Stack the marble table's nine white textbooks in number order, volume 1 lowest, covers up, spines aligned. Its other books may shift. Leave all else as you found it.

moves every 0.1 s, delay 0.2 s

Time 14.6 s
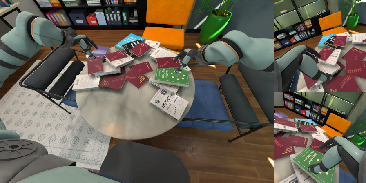C559 R539582334458591504511500599041t513503604i513576605m505537563e612535260 L442572351545589501507497400041t513497604i513424605m505464562e372552276 E513546

L525493491485493476500e504506506
L529490490480492471500e505507507
L532486489475490467500e506508508
L533480489469489464500e507510508
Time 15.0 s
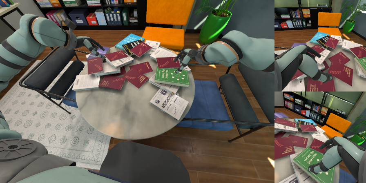C559 R539582334458591504511500599041t513503604i513576605m505537563e612535260 L452569348571569490512474404041t513497604i513424605m505464562e373553277 E513546

L533474491463488461500e508509510
L531469493457487459500e508509510
L527466496450488458500e509511510
L522464501444490457500e511512511
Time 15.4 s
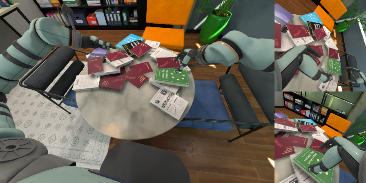C559 R539582334458591504511500599041t513503604i513576605m505537563e612535260 L468558344598512485498426432041t513497604i513424605m505464562e376557280 E513546

L518462507438492457500e512512512
L514463514433494458500e514512514
L511467523428497457500e517513515
L508473533426498456500e520514516
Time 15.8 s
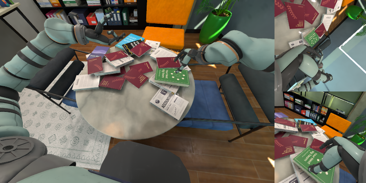C559 R539582334458591504511500599041t513503604i513576605m505537563e612535260 L476540347584450521447415508041t513497604i513424605m505464562e380561285 E513546

L507482541426498456500e523515518
L508494547427497457500
L511506549429496458500
L515518545432495460500
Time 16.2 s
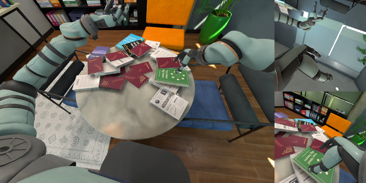C559 R539582334458591504511500599041t513503604i513576605m505537563e612535260 L479532366549466580417510555041t513497604i513424605m505464562e388566291 E513546

L521528537434494462500e535513519
L526534526437494465500e536510518
L530538515442493469500e536507515
L532538505446492474500e535504514
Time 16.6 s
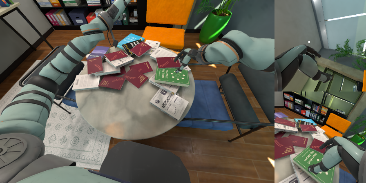C559 R539582334458591504511500599041t513503604i513576605m505537563e612535260 L486543385542533585447585493041t513497604i513424605m505464562e401571300 E513546

L533537497450492478500e533502512
L533535490454491482500e532500511
L531530485459491486500e529498509
L527526482465491490500e526498507
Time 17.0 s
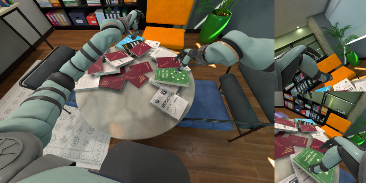C559 R539582334458591504511500599041t513503604i513576605m505537563e612535260 L501563386555569546484563424041t513497604i513424605m505464562e416573306 E513546

L523521481471492493500e524498506
L518516482476493496500e520497504
L514512484481494498500e517497504
L510508487486495499500
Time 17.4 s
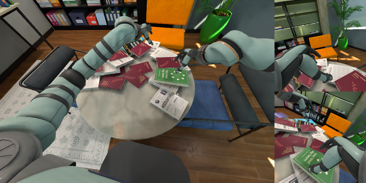C559 R539582334458590504511500599041t513503604i513576605m505537563e612535260 L513574377562577516502519402041t513497604i513424605m505464562e427573309 E513546

L506505490491497500500
L503501494495499500500
hold
hold
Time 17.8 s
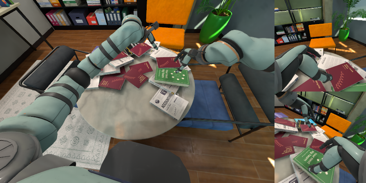C559 R539582334458590504511500599041t513503604i513576605m505537563e612535260 L517578372562578505508500400041t513497604i513424605m505464562e432572309 E513546

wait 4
L499498499
hold
hold
L499506499
L499516499
L499528499
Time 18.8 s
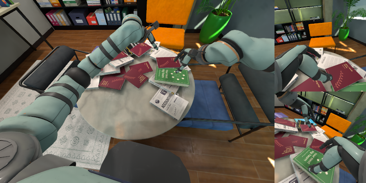C559 R539582334458590504511500599041t513503604i513576605m505537563e612535260 L517578372562578504508499400041t513497604i513424605m505464562e432572310 E513546

L499538499
L500542499501499500500
L500540499
L499531499
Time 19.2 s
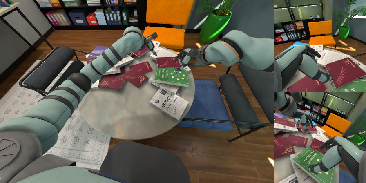C559 R539582334458590504511500599041t513503604i513576605m505537563e612535260 L517591372562578504508499400041t513497604i513424605m505464562e432578307 E513546

L499520498
L499508498
L499501499
hold
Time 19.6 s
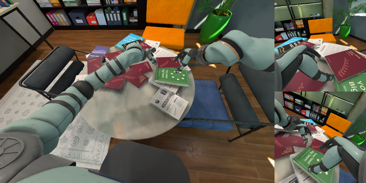C559 R539582334458590504511500599041t513503604i513576605m505537563e612535260 L517605372562578505509500400041t513497604i513424605m505464562e432585303 E513546

hold
R501499500499502501500 L500498499
R502500500497505502500
R504501501495509504500
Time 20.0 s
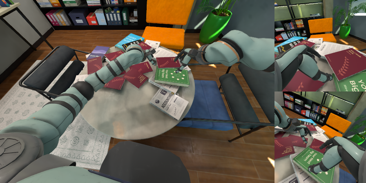C559 R539582334457590504511500599041t513503604i513576605m505537563e612535260 L517606372562578505509500400041t513497604i513424605m505464562e432585303 E513546

R506502502494512506500
R507502503493513507500
R507503503492514507500
R507503503492515507500
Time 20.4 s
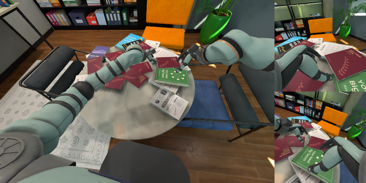C559 R542583335451587504525510596041t513503604i513576605m505537563e612536260 L517606372562578505509500400041t513497604i513424605m505464562e432585303 E513546

R507502503492515507500
R508502502492515507500
R508503502492515507500
R508503503492514507500
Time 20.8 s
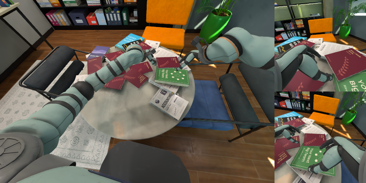C559 R545585337443582505544526586041t513503604i513576605m505537563e612537261 L517606372562578505509500400041t513497604i513424605m505464562e432585303 E513546

R508503503492514507500
R507502503492515507500
R507502502492515507500
R507503502492515506500
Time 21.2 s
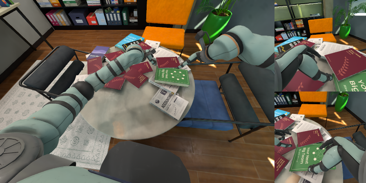C559 R548586339435576509558542570041t513503604i513576605m505537563e612539261 L517606372562578505509500400041t513497604i513424605m505464562e432585303 E513546

R507503502492515507500
R507503502492514507500
R507503503492514507500
R507502503492515507500
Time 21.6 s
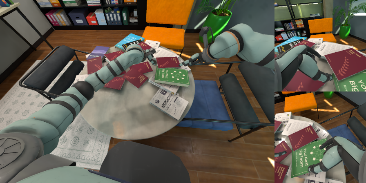C559 R552588340430570515567556549041t513503604i513576605m505537563e611540261 L517606372562578505509500400041t513497604i513424605m505464562e432585303 E513546

R507502502492515507500
R507503502492514507500
R507503502492514507500
R507503502492515506500
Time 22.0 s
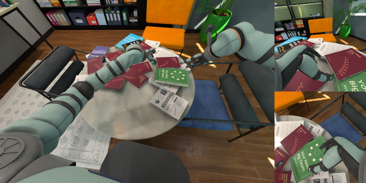C559 R555590342427564523568569526041t513503604i513576605m505537563e611542262 L517606372562578505509500400041t513497604i513424605m505464562e432585303 E513546

R506502502493515507500
R506502502493515507500
R507503502492514507500
R507503502492514507500
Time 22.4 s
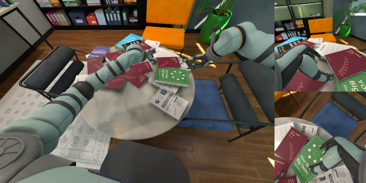C559 R558592344426559533563578502041t513503604i513576605m505537563e610544263 L517606372562578505509500400041t513497604i513424605m505464562e432585303 E513546

R506502502492515507500
R506502502492515507500
R506502502492515507500
R506502502492514507500
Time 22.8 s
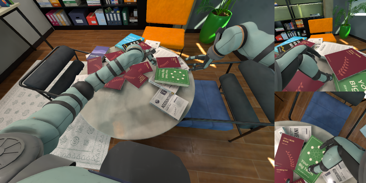C559 R561593345428556542551583478041t513503604i513576605m505537563e610546263 L517606372562578505509500400041t513497604i513424605m505464562e432585303 E513546

R507503502492514507500
R507503502492515507500
R506502502492515507500
R506502502492514507500
